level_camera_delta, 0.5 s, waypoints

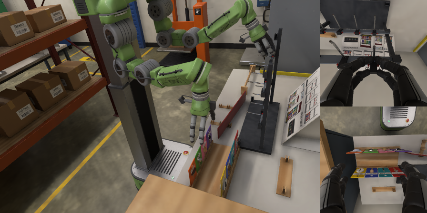R 70 608 692, 0 100 0, 46 0 89, 126, tips 18 -74 147, 18 74 147, -18 74 147, -18 -74 147. L 461 504 1068, 47 85 -25, 46 0 89, 0, tips 19 9 145, 18 -8 144, -18 -15 147, -18 15 147. Base. Camera 863, -10 56 82, 99 17 0

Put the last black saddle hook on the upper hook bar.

R499500500500500500500i500500500m500500500 L500506500504500506501t500495498i500505497m500514494r500486494 B500500500
